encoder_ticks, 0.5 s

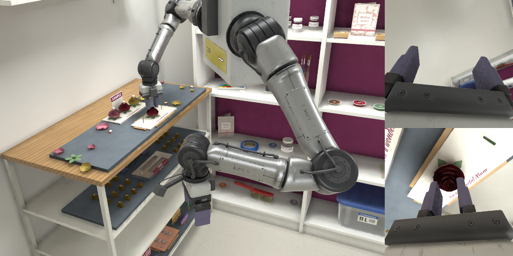R joints 20 89 -70 123 56 -51 -54, 249 -455 83, 0 0 -100, -99 -16 0, 28. L joints -22 44 1 132 42 -101 28, 266 363 112, 0 0 -100, 0 -100 0, 94. Torso joints 549. Base. Camera 462 1119 742, -22 -87 -45, -96 27 -4
2273,3061,1255,3442,2689,1473,1437,28,1802,2551,2063,3555,2525,900,2365,94,549,0,0,2048

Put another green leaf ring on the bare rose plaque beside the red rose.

2350,2925,1319,3412,2719,1299,1472,21,1802,2551,2063,3555,2525,900,2365,94,549,0,0,2048
